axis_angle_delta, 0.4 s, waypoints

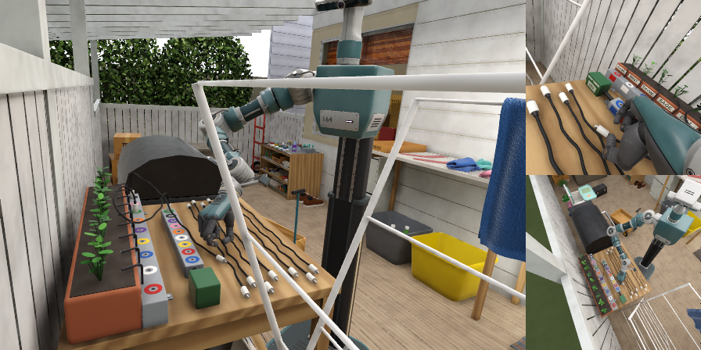R 531 -62 33, 17 24 -96, 98 8 19, 10, tips 18 29 106, 18 65 108, 6 43 74, -10 40 66, -21 39 60. Base. Camera 1053 484 421, -76 -61 -25, -64 77 6

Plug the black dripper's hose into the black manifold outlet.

position: -1.4 -0.3 -0.1; rotation: 0.63 0.35 -0.69 28.7; gripper: 1.0; thumb: 0.0 0.0 0.0; index: 0.0 0.0 0.0; middle: 0.0 0.0 0.0; ring: 0.0 0.0 0.0; little: 0.1 0.0 -0.1
base: 0.0 0.0 0.0
